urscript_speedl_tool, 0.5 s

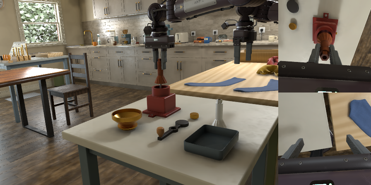R 434 130 1010, 0 100 0, 70 0 72, 110. L 78 132 958, -1 100 0, -79 -1 61, 23. Base. Camera 1127, -1 24 97, 100 6 0

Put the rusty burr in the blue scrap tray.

speedl(in_tool([0.000, 0.000, 0.000, 0.00, 0.00, 0.00]), a=5) # right
rq_move(0) # right
speedl(in_tool([0.013, -0.022, -0.140, 0.00, 0.00, 0.00]), a=5) # left
rq_move(227) # left
set_base([0.000, 0.000, 0.000])
